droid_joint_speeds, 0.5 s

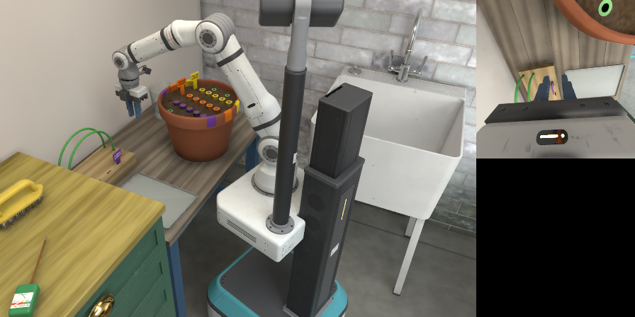R joints -18 28 91 0 62 96, 596 174 228, 0 0 -100, -98 -20 0, 24. Torso joints 387. Base. Camera -576 920 1046, 52 -60 -61, -75 -67 1

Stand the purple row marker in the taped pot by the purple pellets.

[-0.27, 0.29, -0.13, 0.00, -0.15, 0.13, 0.79, 0.000, 0.000, 0.000, 0.000]
